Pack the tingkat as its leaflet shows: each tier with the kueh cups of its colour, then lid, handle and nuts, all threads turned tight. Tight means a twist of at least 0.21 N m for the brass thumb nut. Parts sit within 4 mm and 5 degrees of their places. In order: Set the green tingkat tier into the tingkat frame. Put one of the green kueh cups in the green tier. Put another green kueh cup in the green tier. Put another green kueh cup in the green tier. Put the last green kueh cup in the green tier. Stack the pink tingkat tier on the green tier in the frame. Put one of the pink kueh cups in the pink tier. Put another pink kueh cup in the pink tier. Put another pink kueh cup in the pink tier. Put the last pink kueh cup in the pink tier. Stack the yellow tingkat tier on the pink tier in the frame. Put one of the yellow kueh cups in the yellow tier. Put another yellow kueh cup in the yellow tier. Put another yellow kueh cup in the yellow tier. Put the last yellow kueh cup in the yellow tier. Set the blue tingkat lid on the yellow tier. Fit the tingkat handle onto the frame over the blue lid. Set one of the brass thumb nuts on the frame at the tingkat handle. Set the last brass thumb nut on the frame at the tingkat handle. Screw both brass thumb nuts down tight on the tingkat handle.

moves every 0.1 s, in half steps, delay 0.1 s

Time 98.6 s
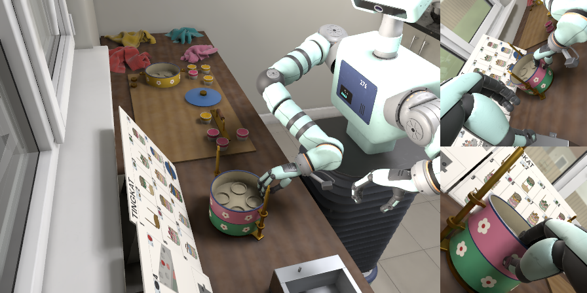C538 R542675421460591490410459488000t514541601i519553606m504553606e545624491 L585628372493600504586508450038t513486604i518435605m504435605e661635359

R500494503t500498500i500502500m500502500
R501480502t500491502i500505500m500505500
R502460503t499480503i499510499m500510500
R502436503t499476503i499513499m500514500e492456496
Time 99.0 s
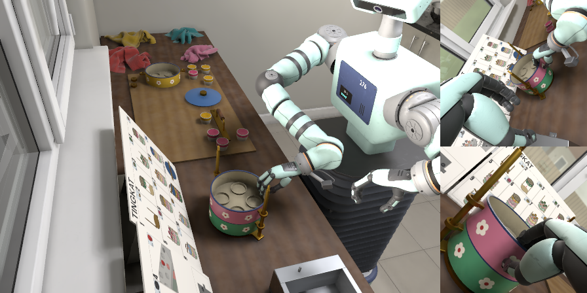C538 R542674421459591490410458488006t514537601i519555606m504555606e545626492 L585629372493600504586508450038t513486604i518435605m504435605e661635359

R501418504t499476502i499515500m500515500e492442496
R501404502i500510500m500509500e493434498
R501396504e496408498
R497396515499496498500t500496500e493382511
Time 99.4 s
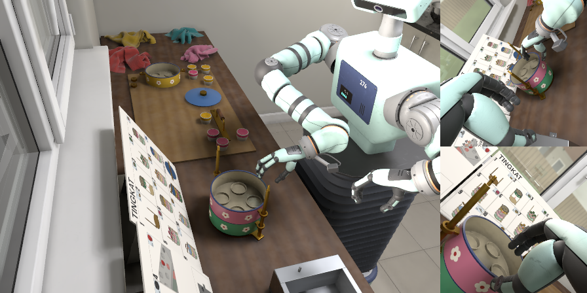C538 R542657421459591490410458488048t513511605i518571606m503571606e543614492 L585628372493600504586508450038t513486604i518435605m504435605e661635359

R491404530498492497500e481394538
R476434560497484492500e454454577
R464466587494476489500e429516617
R457488600492472486500e426560645
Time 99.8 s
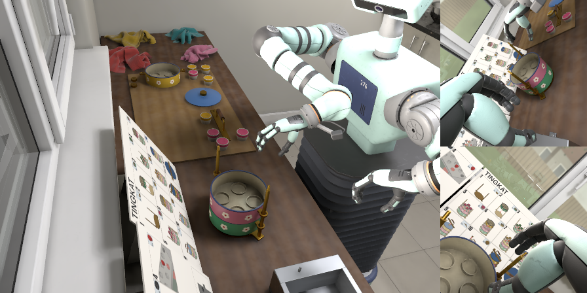C538 R539638428463592485410460482053t513507605i518572605m503572606e537594501 L586629372493600504586509450038t513486604i518435605m504435605e661635359

R453500603493470485500
R455508601495472487500
R458512599495472487500
R458522596496472485500
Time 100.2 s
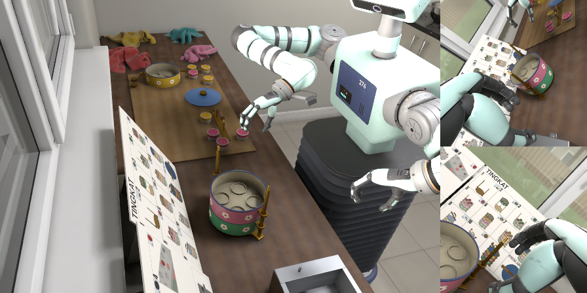C538 R530638449477594473412468464053t513507605i518572605m503572606e525606535 L585628372493600504586508450038t513486604i518435605m504435605e661635359

R458536592496474485500
R460550585497476487500
R463560580497478487500
R465564576497478487500
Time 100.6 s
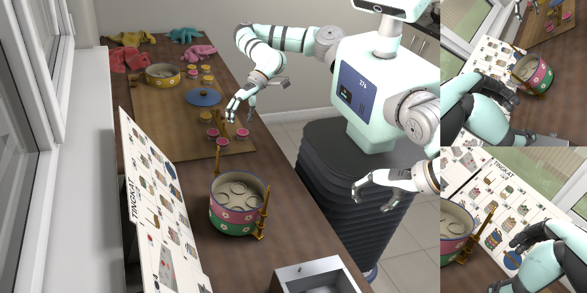C538 R521646469494594468418476447053t513507605i518572605m503572606e531616570 L585628372493600504586509450038t513486604i518435605m504435605e661635359

R468564576499478488500
R471566573499478488500
R475570568499480488500
R480570552498486491500
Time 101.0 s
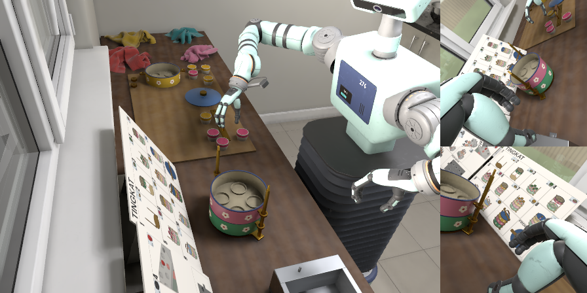C538 R514661486508594466426483435053t513507605i518572605m503572606e542619589 L585628372493600504586508450038t513486604i518435605m504435605e661635359

R488568533501492494500
R495556517500496497500
R499538506
R501518502
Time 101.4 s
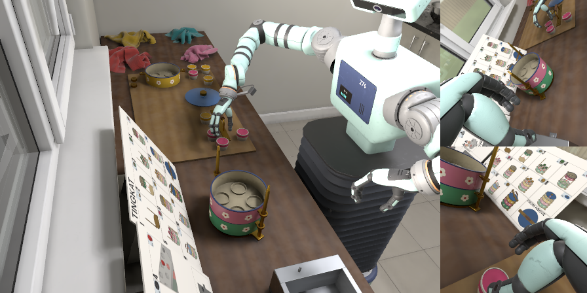C538 R511676494515593467430486430053t513507605i518572605m503572606e546622592 L585628372493600504586508450038t513486604i518435605m504435605e661635359

R503504500
hold
hold
hold
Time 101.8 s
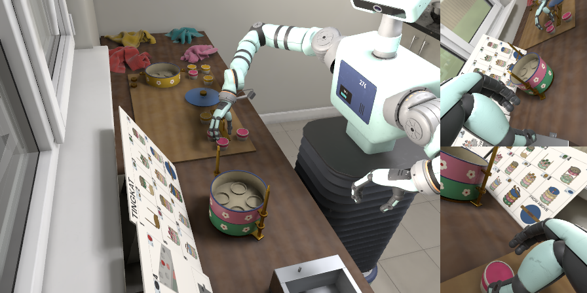C538 R511679494515593467430486429053t513507605i518572605m503572606e546623592 L585628372493600504586508450038t513486604i518435605m504435605e661635359

hold
hold
R502496499
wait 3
R501516502500498500500
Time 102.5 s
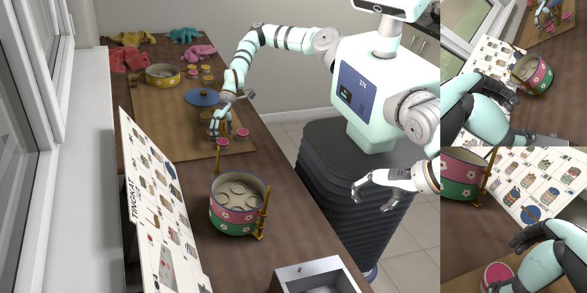C538 R511679494515593467430486429053t513507605i518572605m503572606e546624592 L585628372493600504586508450038t513486604i518435605m504435605e661635359

R501534502
R501538502
R501532502
R502518503e498506494
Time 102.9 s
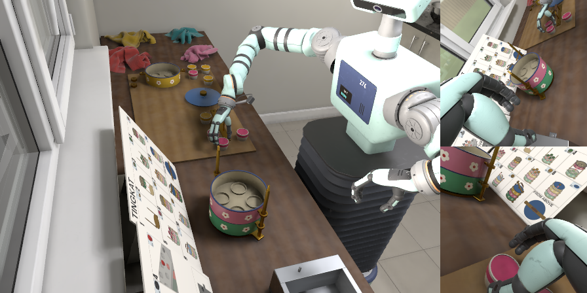C538 R511685494516593467431486429053t513507605i518572605m503572606e546627591 L585628372493600504586508450038t513486604i518435605m504435605e661635359

hold
hold
hold
Rt500505500i500495500m500495500
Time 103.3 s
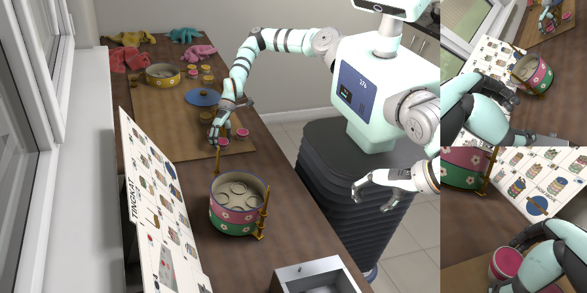C538 R511688494516593467431486429053t513507605i518572605m503572606e546628590 L585628372493600504586508450038t513486604i518435605m504435605e661635359

hold
Rm500494500
Rt500504500i500495500m500494500
Rt500504500i500495500m500494500
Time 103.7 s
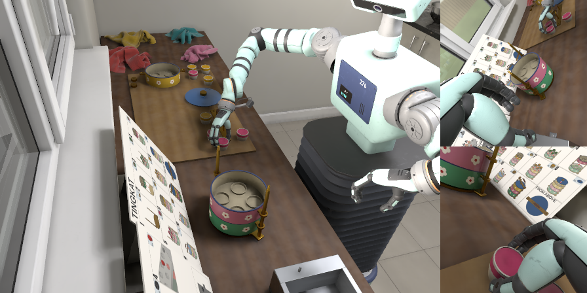C538 R511688494516593467431486429043t513511605i518568605m503566606e546628590 L585628372493600504586508450038t513486604i518435605m504435605e661635359

Rt499500500i500495500m500497500
Rt500501500i500499500m500498499
Rt500506499i500498499
Rt501511499i500495499m500497499
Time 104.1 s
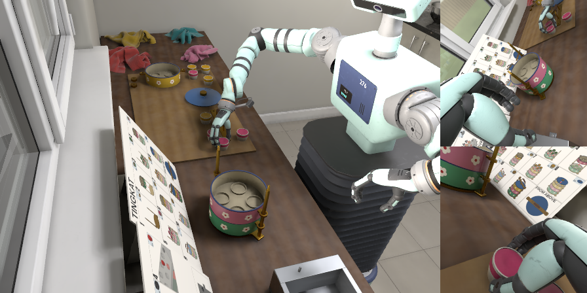C538 R511687494516593467431486429041t513510605i518564606m503563606e546628590 L585628372493600504586508450038t513486604i518435605m504435605e661635359

Rt501512498i500494499m500496499
R501488502m500495499
R503472500t500511498i499493499m500494498
R502450499t500508499i499495499m500495499
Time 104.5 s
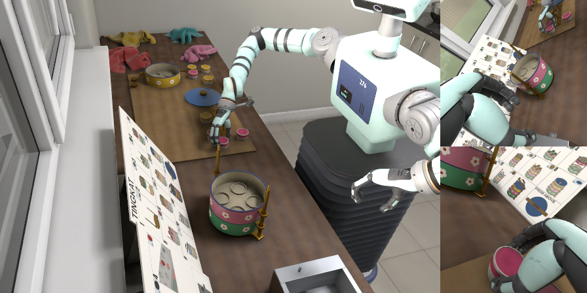C538 R511686494516593467431486429039t513513604i518564605m503564606e546627591 L585628372493600504586508450038t513486604i518435605m504435605e661635359

R502428496500502500500
R504416482500506500500
R506410465500510500500t500509499i500495500
R508412448500514500500t500510499i500494500
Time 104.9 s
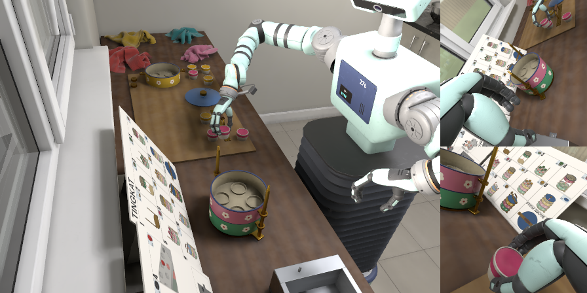C538 R511670491514593467429486431039t513512604i518564605m503563605e545620591 L585628372493600504586508450038t513486604i518435605m504435605e661635359

R509420434500518500500t500511499m501495499
R509426427500522500500t500512499i500493499
R509428424498524501500
R511430423498524501500
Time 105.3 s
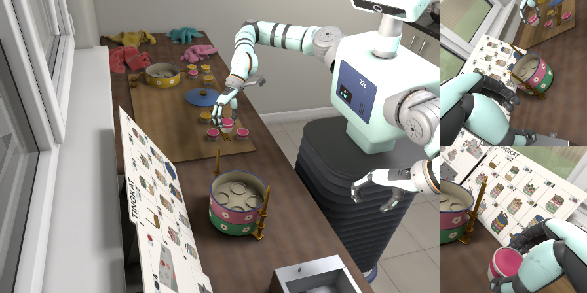C538 R513653476509593465419487442038t513512605i518563605m504563606e537617581 L585628372493600504586508450038t513486604i518435605m504435605e661635359

R514430423500522500500
R514432423500522500500
R512434422498524501500
R511440417498526501500
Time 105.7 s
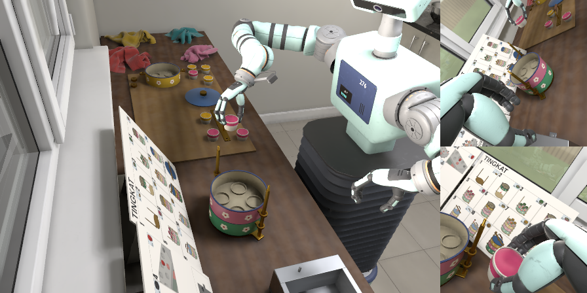C538 R515639458503593464411487457038t513512605i518563605m504563605e528611561 L585628372493600504586508450038t513486604i518435605m504435605e661635359

R514450410500526500500
R516466406500528500500
R516480404498530501500
R515488402498530501500
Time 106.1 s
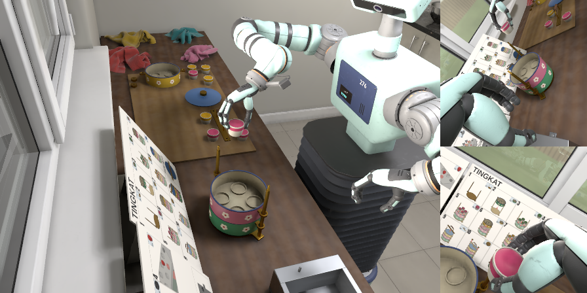C538 R517630437496593464404487477038t513512605i518563605m504563606e525601535 L585629372493600504586508450038t513486604i518435605m504435605e661635359

R513494400498530501500
R512502402498530501500
R513512403498530501500
R511536423498524501500
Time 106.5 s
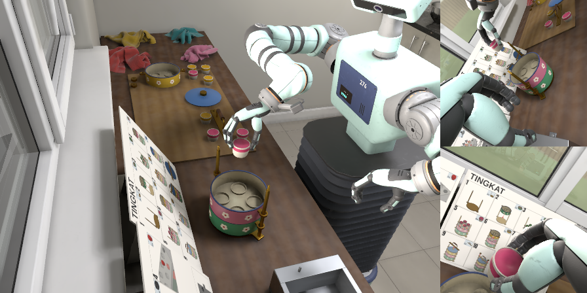C538 R519630414487593467401486500038t513512605i518563605m504563605e534596507 L585629372493600504586508450038t513486604i518435605m504435605e661635359

R507570454498514501500
R501592482497506500500
R499602498
R501598504e503552495
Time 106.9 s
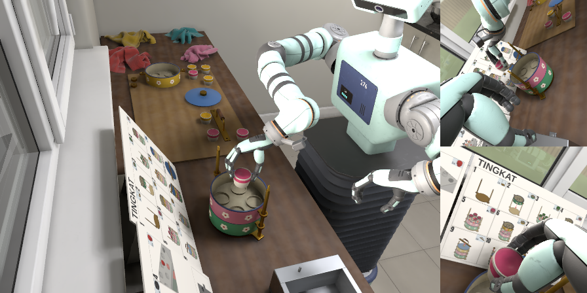C538 R520646404484593468401486509038t513512605i518563605m504563605e543604492 L585629372493600504586508450038t513486604i518435605m504435605e661635359

R502586503e507544492
R502568503e508538494
R501548504
R501526504
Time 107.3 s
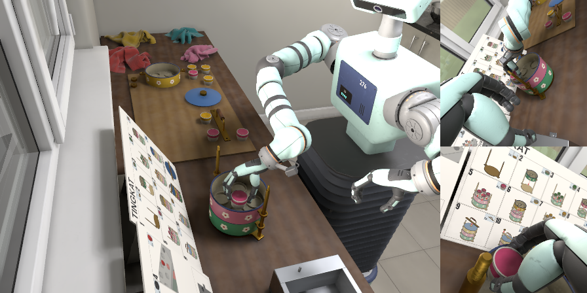C538 R520664404484593467401486509038t513512605i518563605m504563605e543614491 L585628372493600504586508450038t513486604i518435605m504435605e661635359

R501508504t501509499i499496499m500496499
hold
hold
R502496503
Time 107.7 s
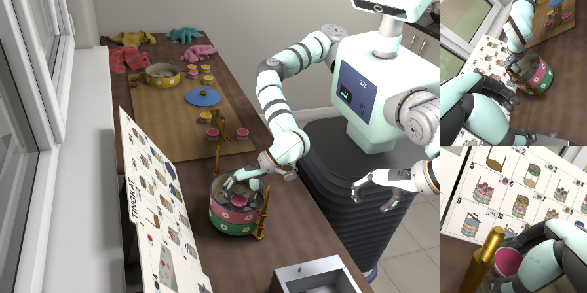C538 R520667405484593467401486509039t513512605i518564605m503563605e544616491 L585628372493600504586508450038t513486604i518435605m504435605e661635359

R501504504
R498516504503500498500
R500522503505500496500
R502522503
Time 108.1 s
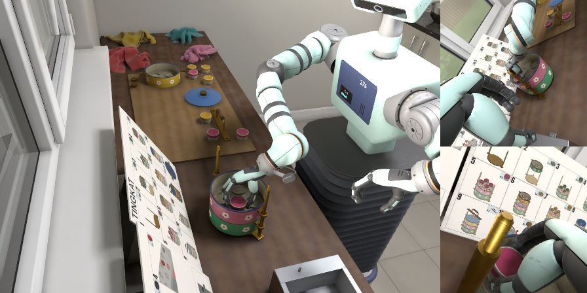C538 R519670405485594469401487509039t513512605i518564605m503563605e544617490 L585628372493600504586508450038t513486604i518435605m504435605e661635359

R502514503
hold
hold
Rt500507499i500497500m500497500
R500498503500502500500t500502500i500499500m500499500
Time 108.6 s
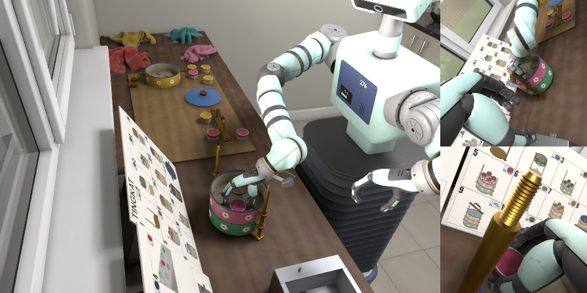C538 R520673405486594469401488509039t514512605i518564605m503563605e545619490 L585628372493600504586508450038t513486604i518435605m504435605e661635359

Rt500499500i500501500m500501500
R502494503t500499500i500501500m500501500
R502480503500498500500t500498500i500502500m500502500
R501458502t500498500i500503500m500503500
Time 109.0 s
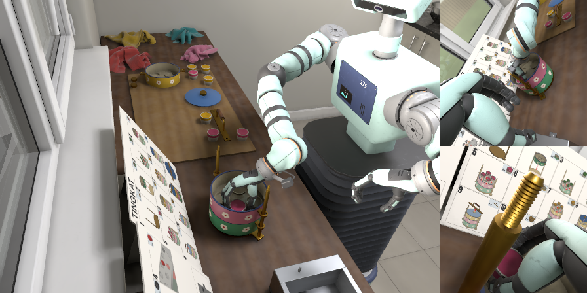C538 R520673405485594470401488510042t513510605i518565605m503564606e545619490 L585629372493600504586508450038t513486604i518435605m504435605e661635359

R502432503t500495500i500506500m500507500
R502412503t500496500i500506500m500507500e492450503
R502398503t499498500e494442502
R501394507e495444504
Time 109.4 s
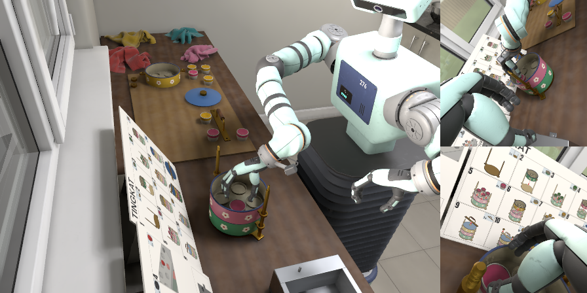C538 R520659405486594469401488509051t513507605i518570605m503570606e543612491 L585629372493600504586508450038t513486604i518435605m504435605e661635359

R495402529503500500500
R490418556506500498500
R486452582512500496500
R483484602513498495500
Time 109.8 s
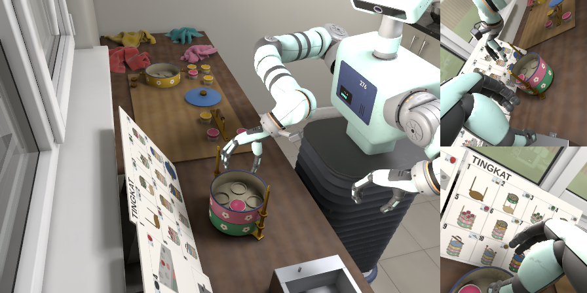C538 R519639411486595471401488508053t513506605i518572605m503572606e539600497 L585629372493600504586508450038t513486604i518435605m504435605e661635359

R481500609516498495500
R481506609516500495500
R483512608516500495500
R483518608516498495500
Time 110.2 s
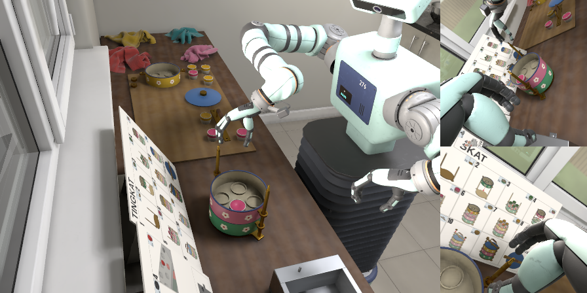C538 R515638434490598481401491506053t513506605i518572605m503572606e530596515 L585628372493600504586508450038t513486604i518435605m504435605e661635359

R481528606518498494500
R480534604516500495500
R483540602516500495500
R484546599516498495500
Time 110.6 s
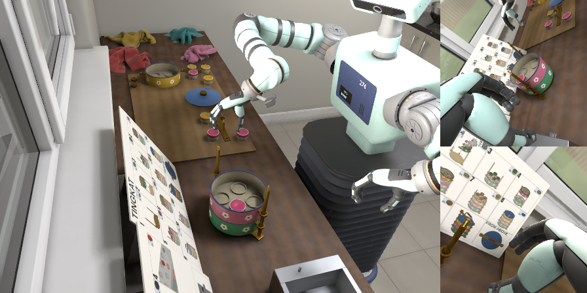C538 R511643457493599492400493504053t513506605i518572605m503572606e526596533 L585628372493600504586508450038t513486604i518435605m504435605e661635359

R484548599515498496500
R483546598515498496500e503530579
R483546598515498496500e508532575
R484546596515498496500e512528574
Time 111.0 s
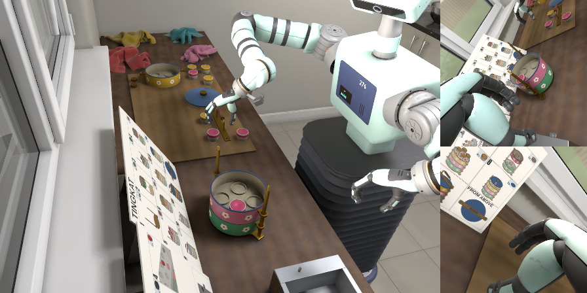C538 R507654478496600503400496501053t513506605i518572605m503572606e526601551 L585628372493600504586508450038t513486604i518435605m504435605e661635359

R486548595515498496500
R486550592515498496500
R488558573510498497500
R491562550506500498500
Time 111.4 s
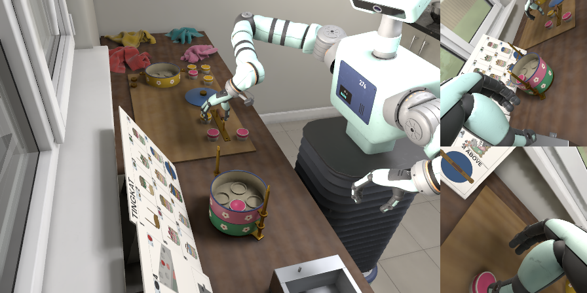C538 R504665500499599514400499499053t513506605i518572605m503572606e530607568 L585628372493600504586508450038t513486604i518435605m504435605e661635359

R497554528504500499500
R500540510
R501520502
hold
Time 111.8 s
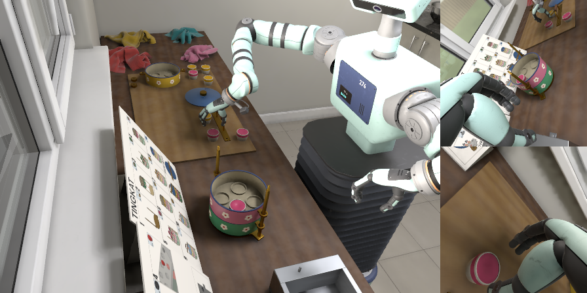C538 R502677507500598517400500499053t513506605i518572605m503572606e532614572 L585628372493600504586508450038t513486604i518435605m504435605e661635359

hold
hold
R501514502
R501532502
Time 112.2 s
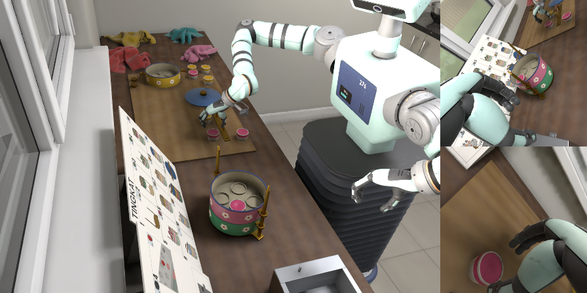C538 R502678506500599517400500499053t513506605i518572605m503572606e532614572 L585628372493600504586508450038t513486604i518435605m504435605e661635359

R503538500
R504534502
R502518503
hold
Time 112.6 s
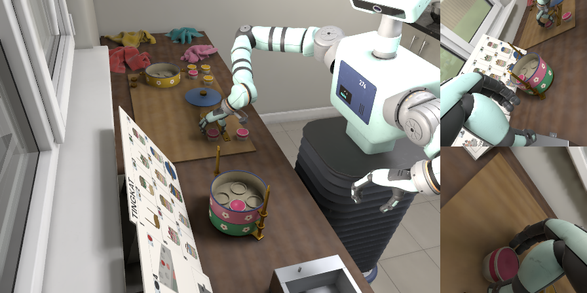C538 R503686506500598517400500499053t513506605i518572605m503572606e532619571 L585629372493600504586508450038t513486604i518435605m504435605e661635359

R501498502
hold
Rt500502500i500497500m500497500
Rt500505500i500495500m500495500
Ri500495500m500495500
Rt500504500i500495500m500494500
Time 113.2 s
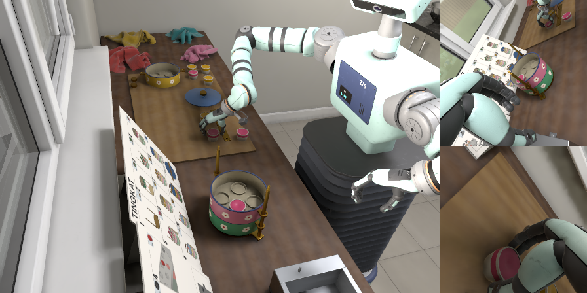C538 R502687506500598517400500499049t513508605i518570605m503570606e532620571 L585629372493600504586508450038t513486604i518435605m504435605e661635359

Rt500504500i500495500m500494500
Rt500504500i500495500m500494500
Rt500499500i500495500m500497500
Rt500503500i500499500m500499499
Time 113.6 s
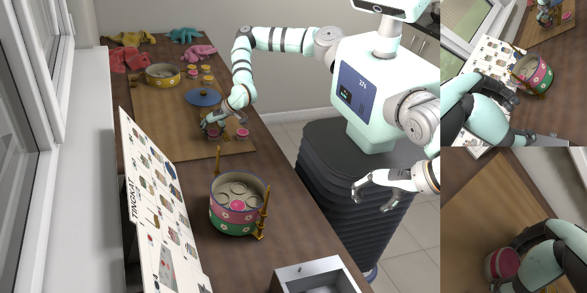C538 R503687506500598517400500499040t513511605i518564605m503564606e532620571 L585628372493600504586508450038t513486604i518435605m504435605e661635359

Rt500508499i500497500m500498499
Rt501513498i500495499m500497499
R501494502
R501480502t500508499m500495499
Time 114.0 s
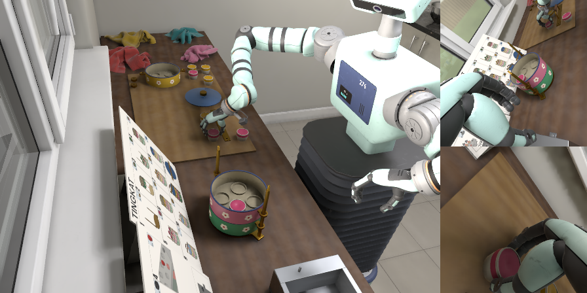C538 R503687506500598517400500499039t513512605i518564606m503563606e532620571 L585628372493600504586508450038t513486604i518435605m504435605e661635359

R501460502
R503436498
R504416492t500509499
R507408477t500511499i500494499
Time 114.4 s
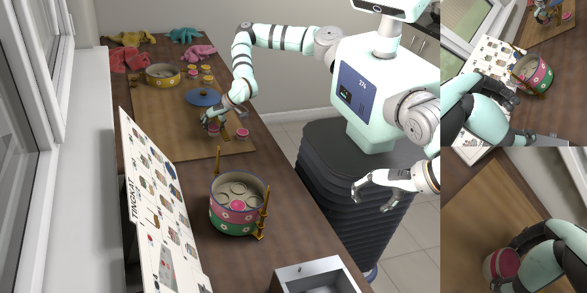C538 R503679506500599517400500499039t513512604i518563605m503563606e532615571 L585628372493600504586508450038t513486604i518435605m504435605e661635359

R512406460t501512499i499493499
R515410445m501495499
R518418432t501512498
R520422428500498500500i500493499
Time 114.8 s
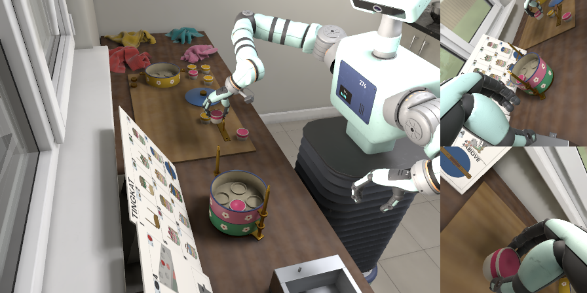C538 R505659497500599517400500499038t513512605i517563605m503563606e529603565 L585628372493600504586508450038t513486604i518435605m504435605e661635359

R520422428t500512498
R521422430
R521424430
R522434421
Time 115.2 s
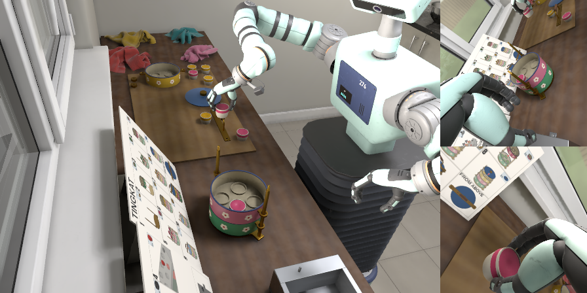C538 R509642481500598517400500498038t513512604i518563605m504563606e527591549 L585629372493600504586508450038t513486604i518435605m504435605e661635359

R525446415498498501500
R525462409
R526476403e519492401
R527488402e522510399
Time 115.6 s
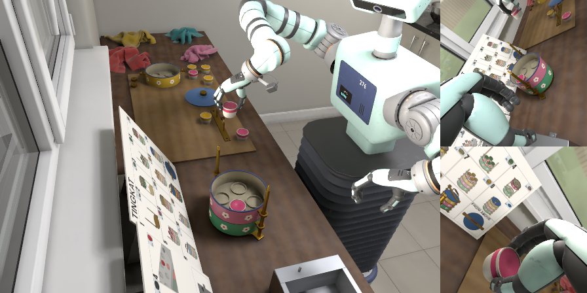C538 R513631462499598517400500497038t513512604i518563605m504563606e530582530 L585629372493600504586508450038t513486604i518435605m504435605e661635359

R527496402498498501500
R527502402
R527514405498498501500
R521546430
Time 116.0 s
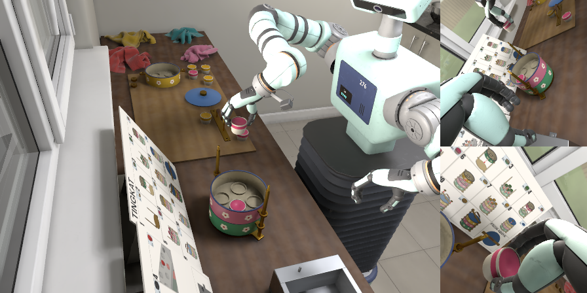C538 R519630439499598518400500497038t513512604i518563605m504563606e537583507 L585629372493600504586508450038t513486604i518435605m504435605e661635359

R512578457
R505596483
R500602500e491574492
R501596504
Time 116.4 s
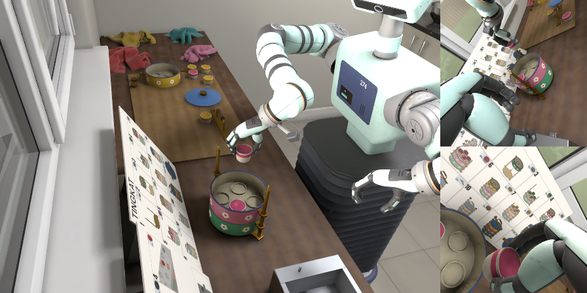C538 R522645427499598518400500496038t513512604i518563605m504563606e541593496 L585629372493600504586508450038t513486604i518435605m504435605e661635359

R501584504
R502562503
R502540503
R502518503t501510499i500494499
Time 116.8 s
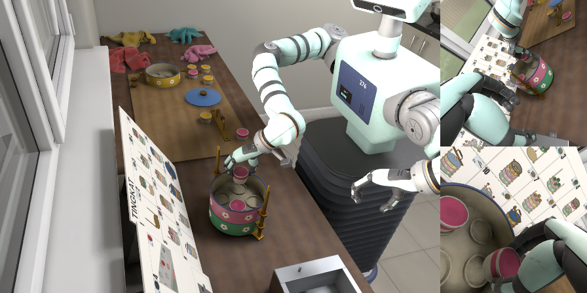C538 R522664427499598517400499496038t513512604i518563605m504563606e540606495 L585628372493600504586508450038t513486604i518435605m504435605e661635359

Rt501508499i500495499m500496499
hold
hold
hold
hold
